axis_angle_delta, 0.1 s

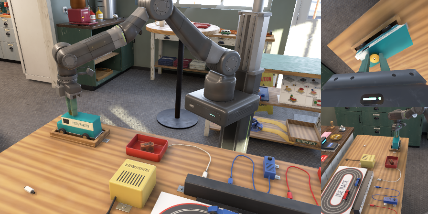R 716 -206 105, 0 0 -100, -2 100 0, 25. Base. Camera 1031 675 547, -59 -68 -43, -76 65 2

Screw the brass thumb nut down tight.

position: 0.0 0.0 0.0; rotation: 0.17 0.35 -0.92 0.2; gripper: 1.9
base: 0.0 0.0 0.0
